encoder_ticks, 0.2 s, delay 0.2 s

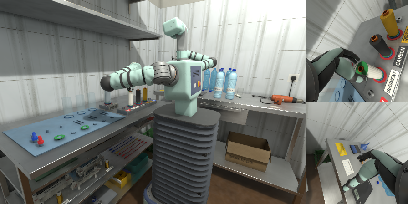R joints 110 139 -80 135 -140 119 -145, 270 -506 313, 0 0 -100, 50 -87 1, 81, tips 13 -10 103, 18 89 104, 3 90 105. L joints 74 38 -53 120 86 -112 96, 447 13 171, 0 4 -100, -90 44 2, 49, tips 12 -8 104, 20 -69 105, 6 -70 106. Torso joints 252. Base. Camera -303 924 393, 49 -83 -26, -86 -52 3
3295,3629,1139,3587,457,3398,394,81,13,-10,103,18,89,104,3,90,105,2884,2477,1442,3409,3025,771,3138,49,12,-8,104,20,-69,105,6,-70,106,252,0,0,2048

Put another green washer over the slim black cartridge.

3295,3629,1141,3588,456,3400,395,81,13,-10,103,18,89,104,3,90,105,2889,2537,1467,3437,3069,769,3143,52,12,-8,104,20,-72,105,6,-71,106,252,0,0,2048
